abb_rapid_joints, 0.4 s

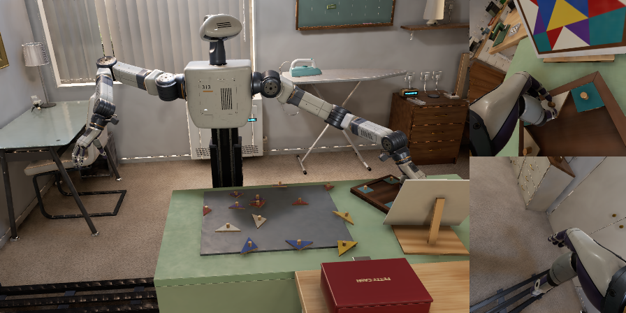R joints 67 119 -84 135 -130 55 -106, 320 -519 1021, 0 0 -100, 77 -64 0, 96, tips 15 -12 123, 21 106 124, 4 106 125, -13 107 122, -28 104 102. L joints -7 61 20 70 48 -58 18, 428 740 891, -3 -2 -100, -74 -67 4, 9, tips 15 -28 125, 16 -61 126, 6 -44 71, -9 -40 64, -21 -39 58. Torso joints 757. Base. Camera 1745 164 1684, -91 -6 -42, -4 100 -4
T_ROB_R: MoveAbsJ [66.6,119.4,-84.3,134.9,-130.0,55.0,-106.2], vmax, fine, tool0;
T_ROB_R: g_MoveTo 96.0;
T_ROB_R: Set_thumb [14.9,-12.1,123.1];
T_ROB_R: Set_index [21.1,105.7,124.2];
T_ROB_R: Set_middle [4.0,106.3,125.3];
T_ROB_R: Set_ring [-12.5,106.7,121.6];
T_ROB_R: Set_little [-28.1,104.4,102.2];
T_ROB_L: MoveAbsJ [-6.9,60.8,20.1,70.3,48.1,-57.5,18.2], vmax, fine, tool0;
T_ROB_L: g_MoveTo 9.1;
T_ROB_L: Set_thumb [15.1,-28.3,124.7];
T_ROB_L: Set_index [16.1,-61.0,125.9];
T_ROB_L: Set_middle [6.5,-43.9,71.5];
T_ROB_L: Set_ring [-9.4,-40.4,63.7];
T_ROB_L: Set_little [-21.3,-39.1,57.7];
Set_torso [756.7];
Set_base [0.0,0.0,0.0];

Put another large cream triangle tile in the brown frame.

T_ROB_R: MoveAbsJ [66.6,119.5,-84.4,134.9,-130.0,54.9,-106.3], vmax, fine, tool0;
T_ROB_R: Set_thumb [14.9,-12.0,123.1];
T_ROB_L: MoveAbsJ [-8.3,62.0,22.2,73.1,48.5,-60.1,19.5], vmax, fine, tool0;
T_ROB_L: g_MoveTo 7.9;
T_ROB_L: Set_thumb [15.1,-30.6,124.7];
T_ROB_L: Set_index [15.2,-63.3,125.7];
T_ROB_L: Set_middle [6.5,-43.9,74.4];
T_ROB_L: Set_ring [-9.4,-40.4,65.9];
T_ROB_L: Set_little [-21.4,-39.1,59.4];
Set_base [0.0,-0.2,0.0];
